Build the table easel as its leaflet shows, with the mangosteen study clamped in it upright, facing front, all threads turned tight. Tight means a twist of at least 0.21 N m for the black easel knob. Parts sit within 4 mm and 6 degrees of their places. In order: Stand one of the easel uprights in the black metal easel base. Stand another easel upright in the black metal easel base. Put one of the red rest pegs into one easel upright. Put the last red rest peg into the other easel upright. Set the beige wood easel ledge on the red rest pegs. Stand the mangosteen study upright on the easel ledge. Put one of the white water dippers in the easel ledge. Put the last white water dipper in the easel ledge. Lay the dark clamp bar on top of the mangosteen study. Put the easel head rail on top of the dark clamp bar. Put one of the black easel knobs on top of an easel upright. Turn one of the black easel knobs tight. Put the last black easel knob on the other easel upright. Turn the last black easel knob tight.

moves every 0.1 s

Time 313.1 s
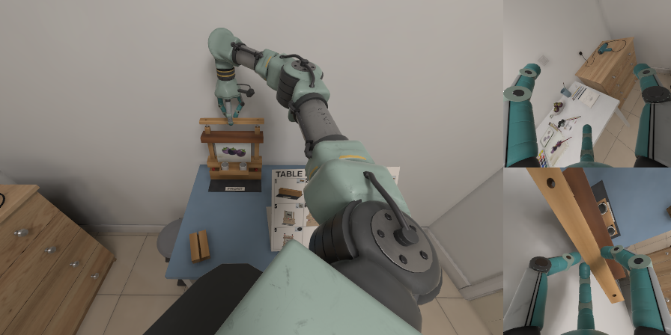C543 R479587417501600507416505446025t500480645i529514647m491501646e528539363 L367531150423530556560504580142t500582647i571459647m429459647e412479177 E452543

hold
hold
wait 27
R501499498
R501501498
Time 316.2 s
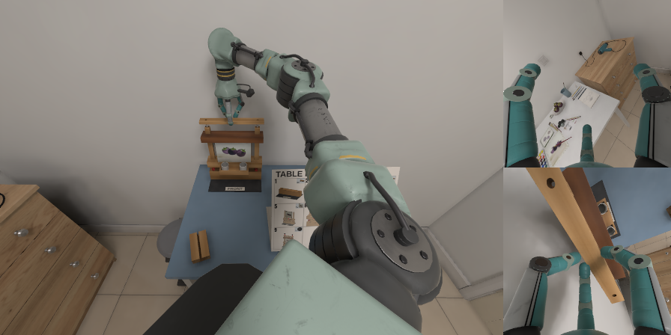C543 R479587417501600507416505446025t500480645i529514647m491501646e528539363 L367531150423530556560504580142t500582647i571459647m429459647e412479177 E452543

R501503499
R501505499
R501505499
R501504499
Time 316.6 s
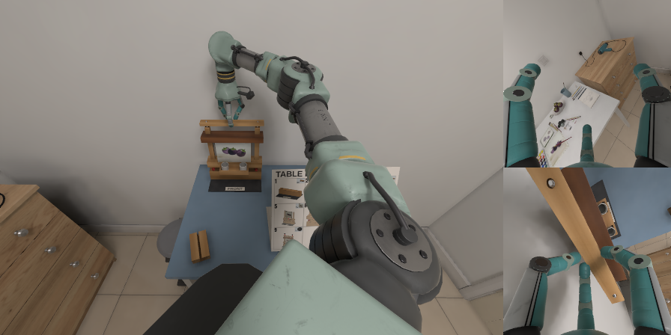C543 R479589417501600507416505446025t500480645i529514647m491501646e528540364 L367531150423530556560504580142t500582647i571459647m429459647e412479177 E452543

R501504499
R501504499
R501505498
R501504498
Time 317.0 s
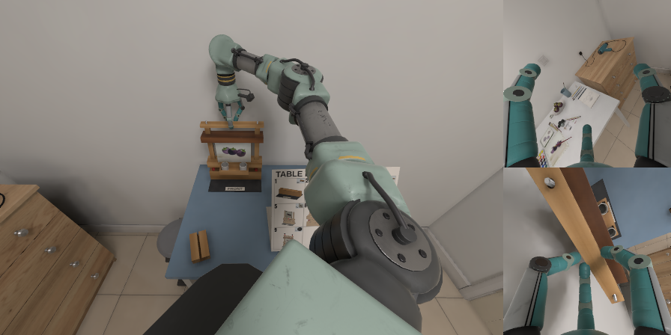C543 R479591417501600507416505446025t500480645i529514647m491501646e529541364 L367531150423530556560504580142t500582647i571459647m429459647e412479177 E452543

R501503499
R501501499
hold
hold
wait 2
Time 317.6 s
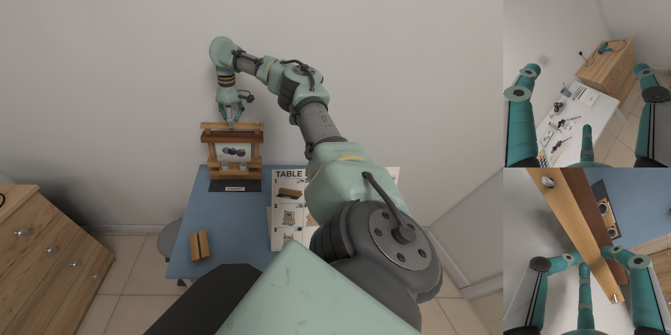C543 R479592417501600507416505446025t500480645i529514647m491500646e529541364 L367531150423530556560504580142t500582647i571459647m429459647e412479177 E452543

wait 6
Rm506500498
Rt500496500i494499498m499504499
Rt500490501i497501499m488511501
Rt500487501i500502499m481515500
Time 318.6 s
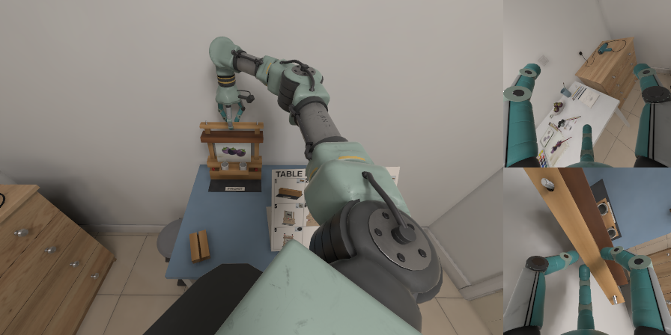C543 R479592417501600507416505446033t500474646i527516647m485505646e529541364 L367531150423530556560504580142t500582647i571459647m429459647e412479177 E452543

Ri501501500m482515500
R500499499m487512499
Rm495505500
Rm499501500
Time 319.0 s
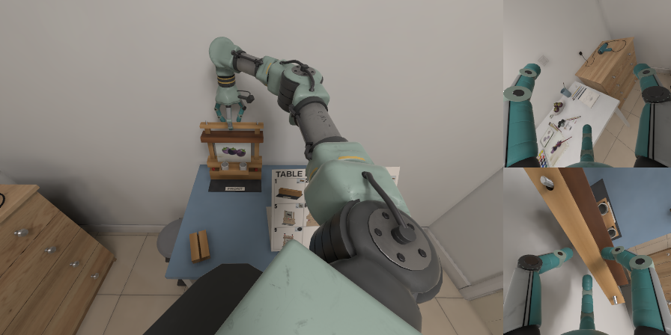C543 R479592417501600507416505446051t500467646i529516647m470517646e529541364 L367531150423530556560504580142t500582647i571459647m429459647e412479177 E452543

R501498499
R501495499
R501491498
R501484498
R501478497
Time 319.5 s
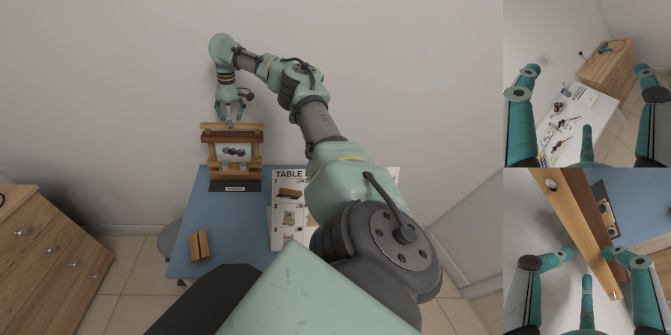C543 R479589417501600507416505446051t500467646i529516647m471517646e529540364 L367531150423530556560504580142t500582647i571459647m429459647e412479177 E452543

R500477497
R500481497e495489497
R500488498e496492497
hold
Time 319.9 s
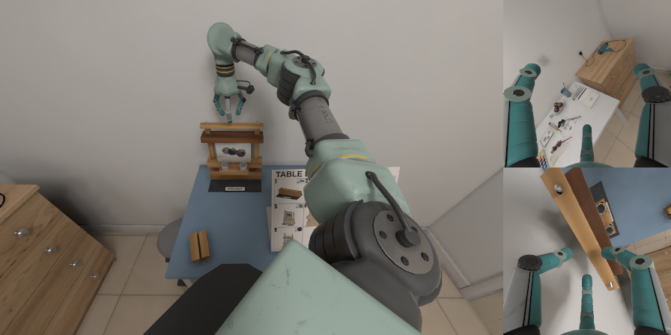C543 R479584416501600507416505446051t500467646i529516647m471517646e528537363 L367531150423530556560504580142t500582647i571459647m429459647e412479177 E452543

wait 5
R502499499
hold
hold
hold
R501497494502500501500
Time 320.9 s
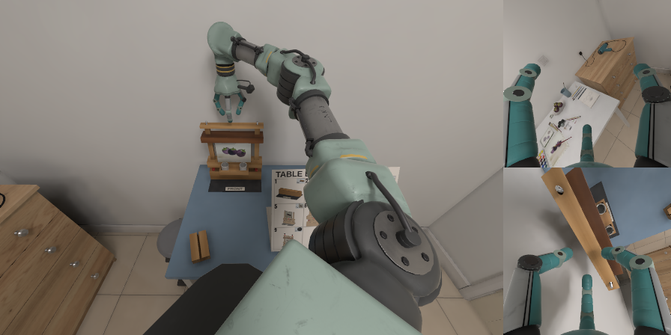C543 R479584417501600507416505446051t500467646i529516647m471517646e528536363 L367531150423530556560504580142t500582647i571459647m429459647e412479177 E452543

R502494488504500502500
R504490477507500503500
R506486467510501505500
R508482457513500506500
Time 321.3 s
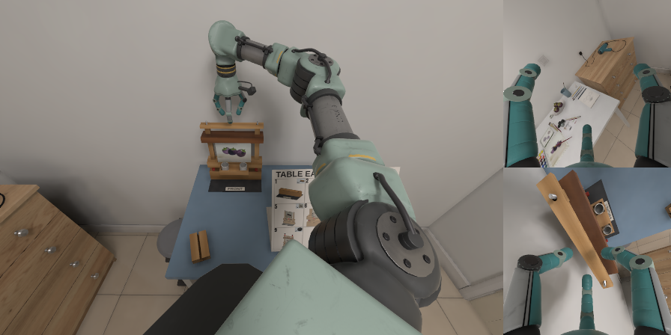C543 R480581411498599514416506446051t500467646i529516647m471517646e538535363 L367531150423530556560504580142t500582647i571459647m429459647e412479177 E452543

R508480451515500507500
R508479447516500507500
R508480447515500507500
R507481451514500507500
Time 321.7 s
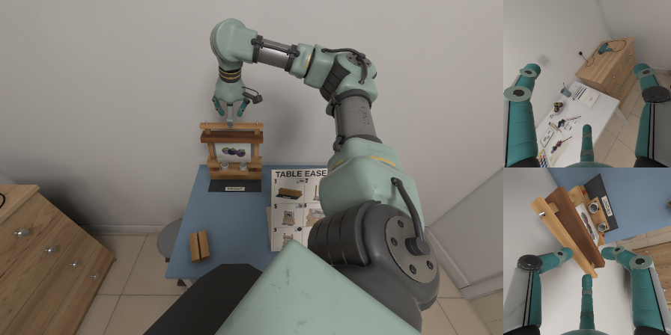C543 R482575395490594533415509448051t500467646i529516647m471517646e555535360 L367531150423530556560504580142t500582647i571459647m429459647e412479177 E452543

R507483457513500506500
R505486467510500505500
R504490476506500503500
R502495487503500502500
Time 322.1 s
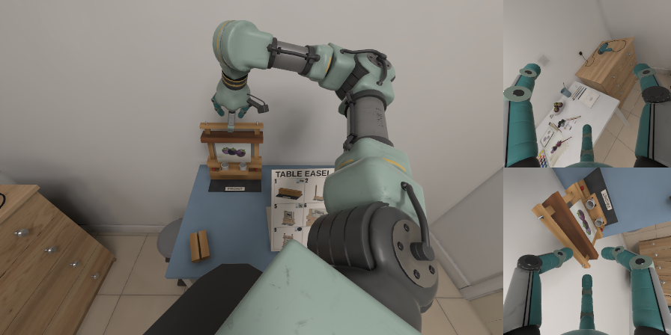C543 R484570383484588545414510449051t500467646i529516647m471517646e561534359 L367531150423530556560504580142t500582647i571459647m429459647e411479178 E452543

R502497494
hold
hold
hold
hold
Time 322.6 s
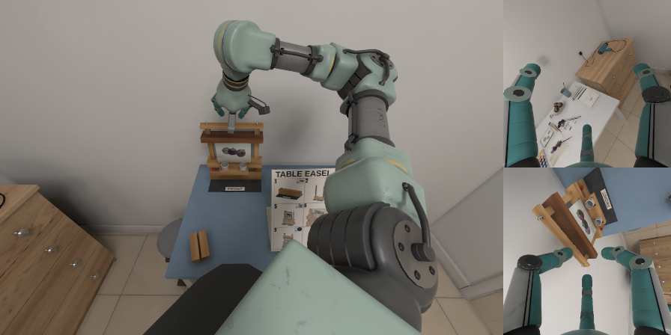C543 R484570381483587546414510449051t500467646i529516647m471517646e562534358 L367531150423530556560504580142t500582647i571459647m429459647e412479177 E452543

B500500497
B500500491
B500500484
B500500477
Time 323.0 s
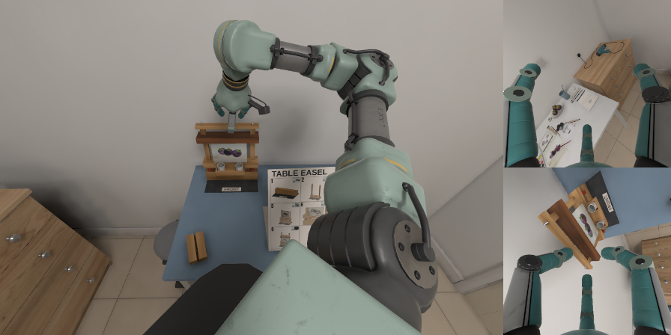C543 R484569381484587546414510449051t500467646i529516647m471517646e561534359 L367531150423530556560504580142t500582647i571459647m429459647e412479177 E452543

B500500471
B500500464
B500500458
B500500452
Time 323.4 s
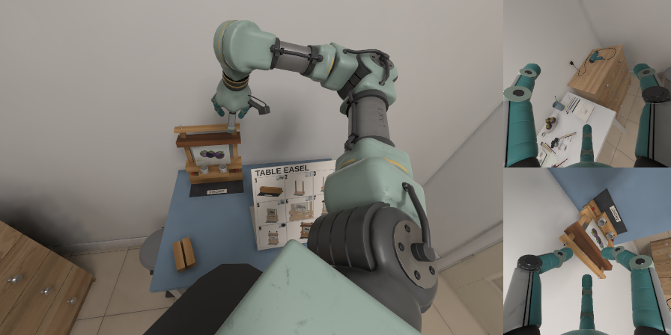C543 R484570381484587546414510449051t500467646i529516647m471517646e560534359 L367531150423530556560504580142t500582647i571459647m429459647e412479176 E452543

B501499447
B501499442
B500500437
B500500432
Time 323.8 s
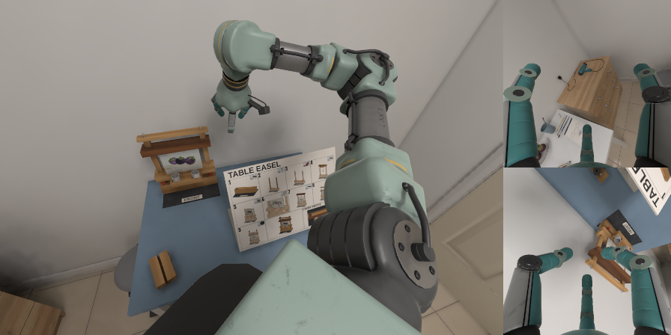C543 R484570381484588545414510449051t500467646i529516647m471517646e559534359 L367531150423530556560504580142t500582647i571459647m429459647e413479175 E452543

B500500427
B500499424
B500499421
B501499418
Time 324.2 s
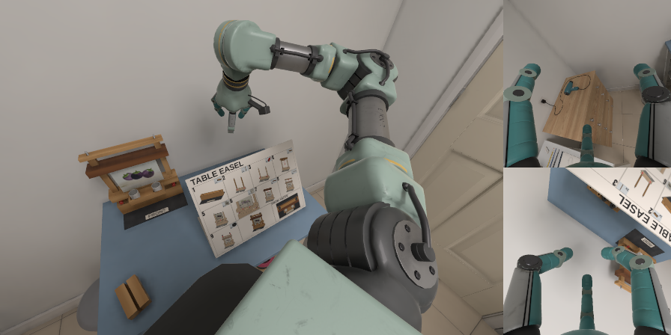C543 R484569381483587546414510449051t500467646i529516647m471517646e558534360 L367531150423530556560504580142t500582647i571459647m429459647e413479175 E452543

B500500415
R500499499 B500500414
B500500413
B501499412
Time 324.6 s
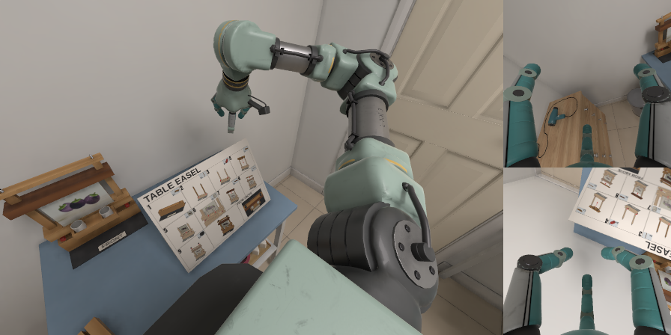C543 R484570381483587545414510449051t500467646i529516647m471517646e558534360 L367531150423530556560504580142t500582647i571459647m429459647e413479174 E452543

B500499411
B500500412
B500500413
B501500414
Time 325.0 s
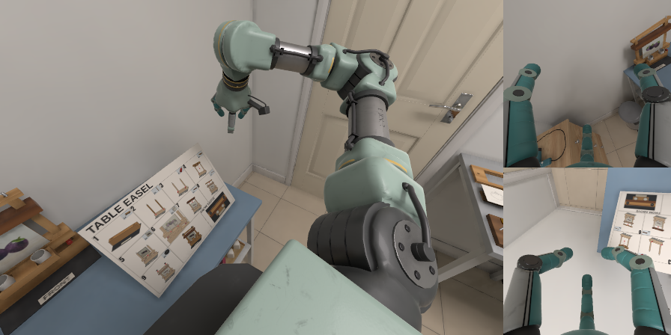C543 R484570381483588545414510449051t500467646i529516647m471517646e558534360 L367531150423530556560504580142t500582647i571459647m429459647e413479174 E452543

B500499416
B500499418
B500499421
B500500425
